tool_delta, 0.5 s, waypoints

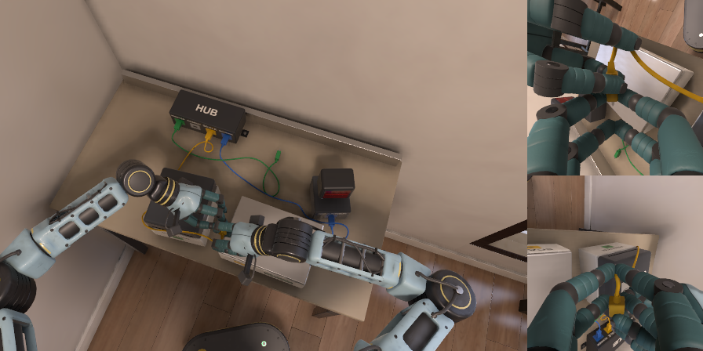R -95 868 189, -68 71 16, -70 -70 14, 0, tips 19 -6 131, 19 6 131, -19 15 131, -19 -12 130. L -99 872 242, 72 67 -19, -70 71 -12, 5, tips 19 8 130, 19 -13 131, -19 -5 128, -19 5 128. Base. Camera 1084, 0 93 37, 100 0 0

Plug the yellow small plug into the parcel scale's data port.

R500500500t499535472i500455453m500453459r500546458 L500500500500500500495t499480489i501534478m500523485r500477485 B500500500
